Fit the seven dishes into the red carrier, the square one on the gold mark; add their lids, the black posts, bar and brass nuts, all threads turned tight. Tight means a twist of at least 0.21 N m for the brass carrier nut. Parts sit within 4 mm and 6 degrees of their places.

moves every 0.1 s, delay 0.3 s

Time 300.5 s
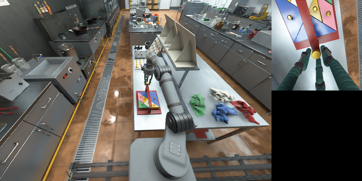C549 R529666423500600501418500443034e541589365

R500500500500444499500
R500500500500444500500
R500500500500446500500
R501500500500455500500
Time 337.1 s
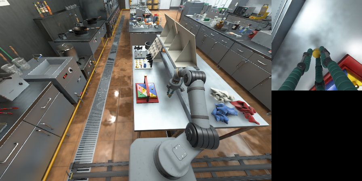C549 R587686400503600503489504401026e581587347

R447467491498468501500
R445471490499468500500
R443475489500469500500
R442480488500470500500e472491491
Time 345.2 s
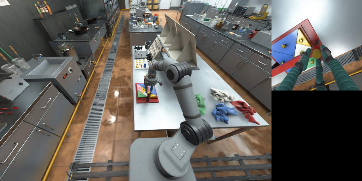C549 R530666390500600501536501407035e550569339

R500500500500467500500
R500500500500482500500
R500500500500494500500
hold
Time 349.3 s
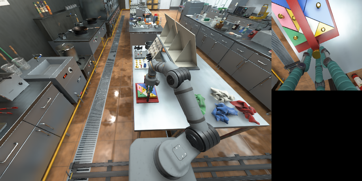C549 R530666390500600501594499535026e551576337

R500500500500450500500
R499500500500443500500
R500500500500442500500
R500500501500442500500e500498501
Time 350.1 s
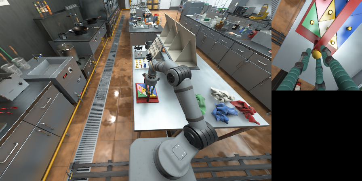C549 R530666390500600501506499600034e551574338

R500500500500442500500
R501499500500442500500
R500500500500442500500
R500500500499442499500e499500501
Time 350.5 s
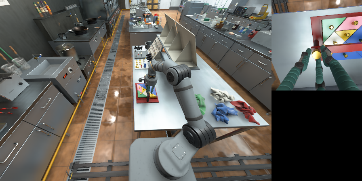C549 R530666390500600502428499570034e550572338

R500500499499442499500
R500500500500443500500
R500500500500442500500
R500500500500442500500
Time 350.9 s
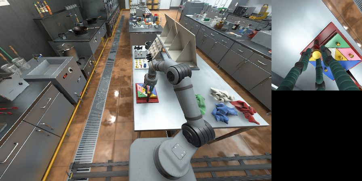C549 R530666390500600501401500490034e550571338

R499500500500442500500
R500500500500443499500e499502501
R500500500500443499500
R501500500500442499500
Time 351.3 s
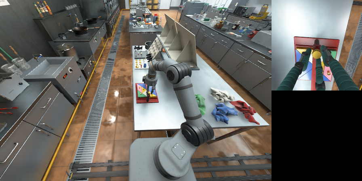C549 R530666390500600502443501418034e550570339

R500500500500442500500
R500500500500442500500
R500500500500443499500
R500500500500454499500
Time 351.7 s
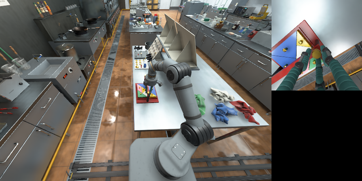C549 R530666390500600502525502403034e550570339

R500500500500466500500
R500500500500481500500
R500500500
hold
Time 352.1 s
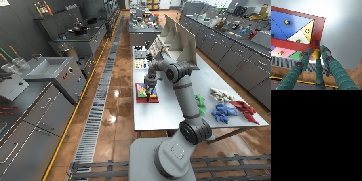C549 R530666390500600502587501450034e549569339

hold
R500500500500509500487e501504499
R500500500500520500500
R500500500500536500500
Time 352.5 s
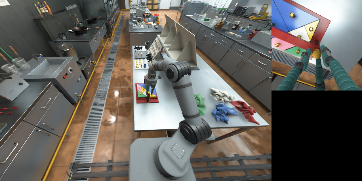C549 R530667390500600502594501466034e549568339

R500500500500550500500
R500500500500557501500
R500500500500558501500
R500500500500557500491e501504499
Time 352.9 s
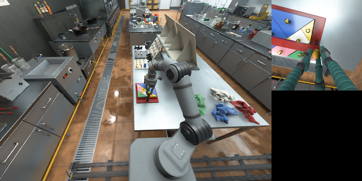C549 R530666390500600501580501439028e549569339

R500500500500558500500
R500500500500558501500
R500500500500558501500
R500500500500558500500
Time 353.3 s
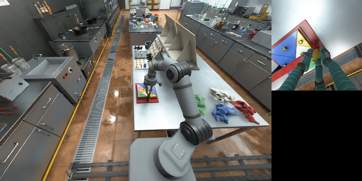C549 R530666390500600501507501400027e549570339

R500500500500558501500e503505498
R500500500501557501500
R500500500501557500500
R499500500500558500500
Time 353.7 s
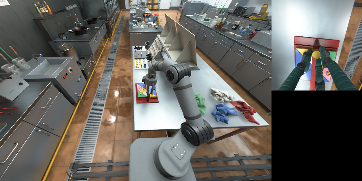C549 R530667390500600501429501430027e549571339

R499500500500558501500
R499500500501558501500
R499500500500558500500
R499500500500558500500e501504498
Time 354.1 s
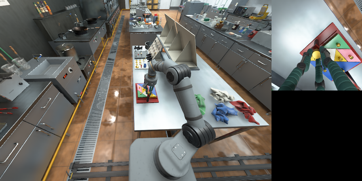C549 R530667390500600501400500508027e550572339

R499500500501557500500
R499500500501558500500
R499500500501558500500
R499500500501558500500e501505497
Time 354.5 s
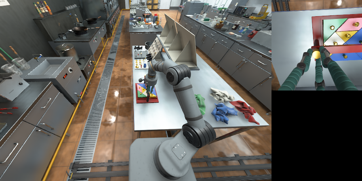C549 R530667390500600501441499581027e550573338

R499500500501558500500
R499500500501558500500
R499500500501556500500
R499500500501547500500
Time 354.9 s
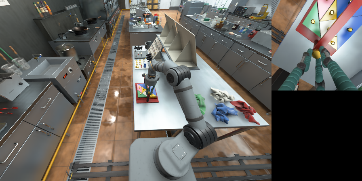C549 R530666390500600501524499597027e550574338

R499500500500534500500
R500500500500518500500e501504499
R500500500500506500500
hold
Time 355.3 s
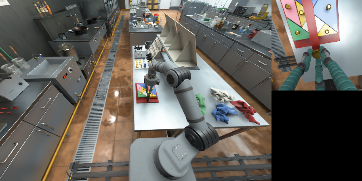C549 R530666390500600501586499551027e551575337

hold
R499500500500491500510
R499500500500480500508
R500500500500464500500
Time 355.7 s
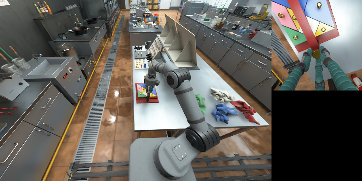C549 R530666390500600501593500537026e551576337

R501500500500451500500
R500500500500444500500
R500500500500442500500
R500500501500442500500e500499501
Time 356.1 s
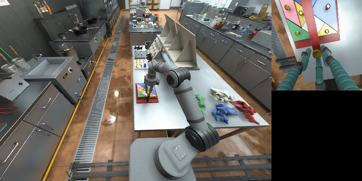C549 R530666390500600501578499562035e551576337

R500500500500442500500
R501500500500442499500
R500500500500442500500
R500500500500443500500
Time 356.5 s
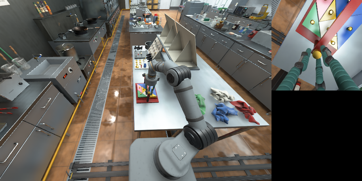C549 R530667390500600501505499600035e551574338

R500500500500443500500
R500500500500442500500e500501501
R500500500500442500500
R500500500500442500500
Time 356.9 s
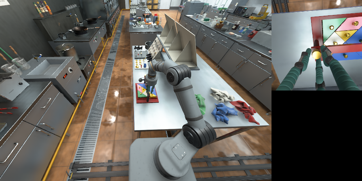C549 R530667390500600501428499569035e550572338

R500500500500442499500
R500500500500442499500
R500500500500443500500
R501500500500442500500e501500500
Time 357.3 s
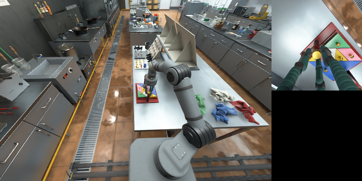C549 R530667390499600501400500490035e550572338

R500500500500442499500
R500500500500442499500
R499500500499442499500
R500500500499443500500
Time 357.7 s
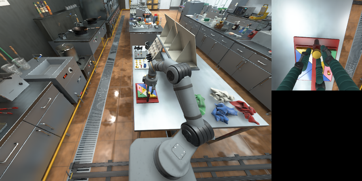C549 R530667390499600502443501418035e550571339

R500500500500443500500
R501500500500443500500e501500499
R500500500500444499500
R500500500500454499500
